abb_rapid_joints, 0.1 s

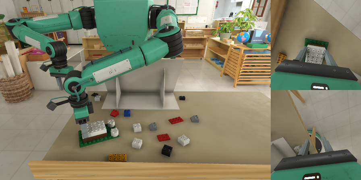R joints 80 53 -99 124 -104 80 70, 449 -220 848, 0 0 -100, 4 -100 0, 46. L joints 81 10 -103 69 86 -73 6, 655 5 786, 0 0 -100, -81 -59 0, 62. Torso joints 615. Base. Camera 1082 336 1211, -86 -23 -45, -25 97 -1
T_ROB_R: MoveAbsJ [80.3,53.3,-99.0,123.9,-104.3,79.6,70.2], vmax, fine, tool0;
T_ROB_R: g_MoveTo 46.4;
T_ROB_L: MoveAbsJ [80.6,10.3,-103.4,68.9,86.4,-72.5,6.3], vmax, fine, tool0;
T_ROB_L: g_MoveTo 62.5;
Set_torso [615.4];
Set_base [0.0,0.0,0.0];

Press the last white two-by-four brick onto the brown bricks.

T_ROB_R: MoveAbsJ [80.3,53.3,-99.0,123.8,-104.2,79.6,70.1], vmax, fine, tool0;
T_ROB_L: MoveAbsJ [80.4,10.3,-103.8,69.0,86.3,-72.1,6.2], vmax, fine, tool0;
T_ROB_L: g_MoveTo 48.5;
Set_base [0.1,-0.1,0.0];
